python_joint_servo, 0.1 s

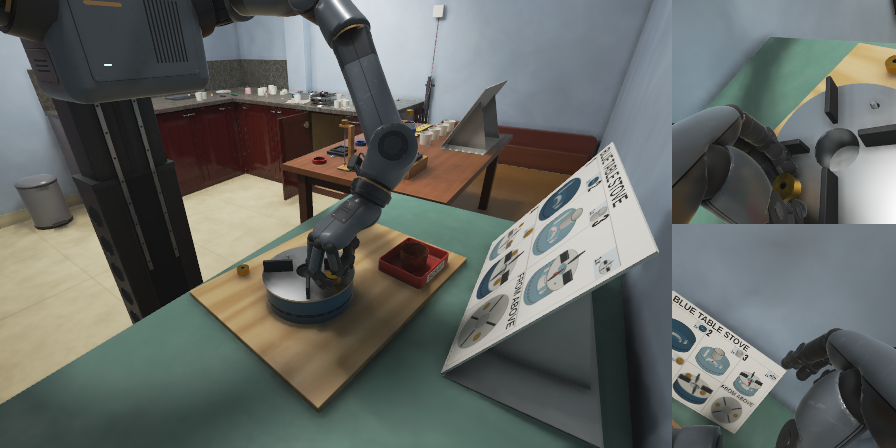R joints 110 35 -66 66 -103 90 -126, 598 69 558, 0 0 -100, 100 0 0, 96, tips 17 -13 122, 29 106 124, 6 107 125, -18 107 121. L joints 93 18 -146 60 25 48 54, 562 -13 86, 0 1 -100, 34 94 1, 22, tips 17 -27 123, 25 -66 125, 6 -66 125, -14 -42 56. Torso joints 779. Camera 823 -386 424, -50 73 -47, 83 56 -1
right.servo_j([1.927, 0.613, -1.145, 1.155, -1.804, 1.572, -2.199])
right.gripper.move(0.096)
right.move_thumb(0.017, -0.013, 0.122)
right.move_index(0.029, 0.106, 0.124)
right.move_middle(0.006, 0.107, 0.125)
right.move_ring(-0.018, 0.107, 0.121)
left.servo_j([1.619, 0.314, -2.552, 1.042, 0.432, 0.830, 0.939])
left.gripper.move(0.022)
left.move_thumb(0.017, -0.027, 0.123)
left.move_index(0.025, -0.066, 0.125)
left.move_middle(0.006, -0.066, 0.125)
left.move_ring(-0.014, -0.042, 0.056)
torso.move(0.779)

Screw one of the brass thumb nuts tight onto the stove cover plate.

right.servo_j([1.927, 0.612, -1.145, 1.154, -1.804, 1.572, -2.199])
left.servo_j([1.619, 0.313, -2.551, 1.040, 0.433, 0.828, 0.941])
left.gripper.move(0.027)
left.move_thumb(0.017, -0.025, 0.123)
left.move_index(0.025, -0.068, 0.125)
left.move_middle(0.006, -0.069, 0.124)
left.move_ring(-0.013, -0.042, 0.056)
